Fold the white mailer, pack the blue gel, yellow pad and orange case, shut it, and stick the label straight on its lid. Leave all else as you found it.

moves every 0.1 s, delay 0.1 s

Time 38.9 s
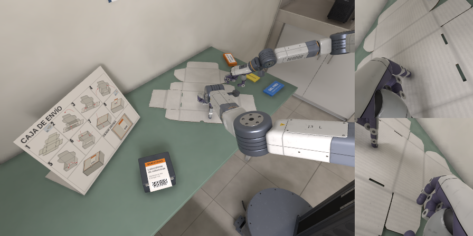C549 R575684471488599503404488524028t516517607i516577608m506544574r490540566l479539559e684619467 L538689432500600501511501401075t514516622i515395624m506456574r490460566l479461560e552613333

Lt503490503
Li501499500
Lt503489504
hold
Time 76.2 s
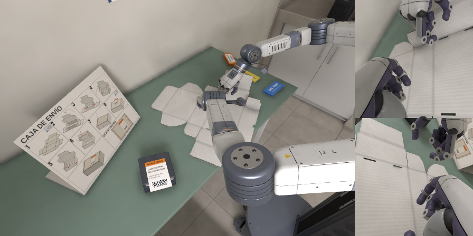C549 R560673432499600499419498441028t516517607i516577608m506544574r490540566l479539559e656608470 L531668400501600507501507400031t517486613i516422608m506456574r490460566l479461560e538597295

L453514482504507500500t500490501i502513496m500500497r500500497l500500497
L465523486503505500500t500500498i500500501m500500501r500499500l501500500
L480533493i499495502m500500501r500500501
L492533498t500504496
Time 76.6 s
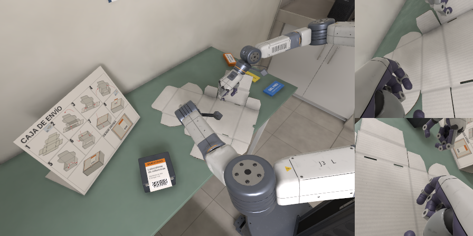C549 R560673432499600499419498441028t516517607i516577608m506544574r490540566l479539559e656608470 L515674394502599512494512401023t516480609i517428607m506457574r490460565l479461559e540604292

L499520500500501501500
L500507500
hold
hold
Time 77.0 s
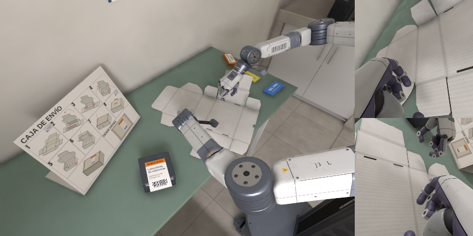C549 R560673432499600499419498441028t516517607i516577608m506544574r490540566l479539559e656608470 L514681393501599512493512401028t517483606i516423608m506456574r490460566l479461559e542610294

hold
hold
R500500499
R501498498
hold
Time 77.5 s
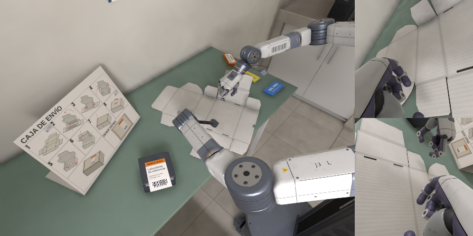C549 R560673432499600499419498441028t516517607i516577608m506544574r490540566l479539559e656608470 L514681393501599512493512401028t516483606i516423608m506456574r490460566l479461559e542610294

hold
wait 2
Rt501499502i500502504m500500502
Rt502493511i501510513m499503518
Rt502483516i503520516m498519539
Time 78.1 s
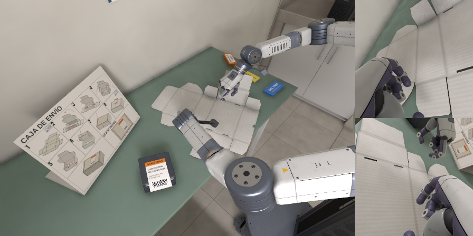C549 R560673432499600499419498441030t516516608i516579611m506543576r490540566l479539559e656608470 L514681393501599512493512401028t516483606i516423608m506456574r490460566l479461559e542610294

Rt497475513i505522511m500551545
Rt500479505i506515503m501553530
Rt499488500i505506500m502535509
Rt499496499i503502500m501518500
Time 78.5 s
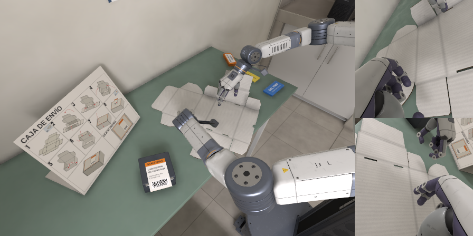C549 R560673432499600499419498441094t516490624i522605625m506594626r490540566l479539559e656608470 L514681393501599512493512401028t516483606i516423608m506456574r490460566l479461559e542610294

hold
hold
hold
R501514500m500501500 L500507500
R501528500 L500514500
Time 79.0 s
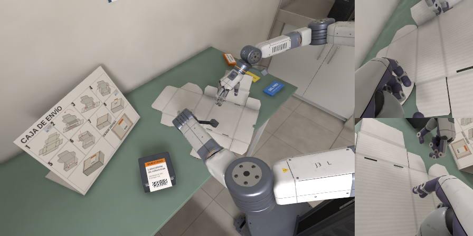C549 R560673432499600499419498441096t515488623i524604625m506606626r490540566l479539559e656608470 L514681393501599512493512401028t516483606i516423608m506456574r490460566l479461559e542610294

R501539500 L500519500
R499536501 L499518501
R500532500 L500518500
R500525500 L500518500
